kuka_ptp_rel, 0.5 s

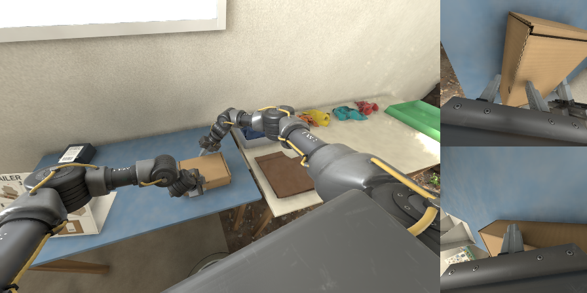R joints 73 23 -98 55 -45 22 -46, 648 -141 873, 7 57 -82, -10 -81 -58, 0. L joints 72 4 -104 97 -49 -39 67, 475 -89 885, 34 -39 -86, 90 -12 41, 52. Torso joints 824. Base. Camera 123 -31 1519, 62 -27 -74, -40 -92 0

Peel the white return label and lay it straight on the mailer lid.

R: PTP_REL {A1 10.09, A2 5.85, A3 1.95, A4 9.34, A5 -7.80, A6 1.48, A7 4.80}
L: PTP_REL {A1 12.29, A2 7.54, A3 1.26, A4 13.04, A5 -9.20, A6 8.31, A7 -8.92}
L: GRIP(55.2)
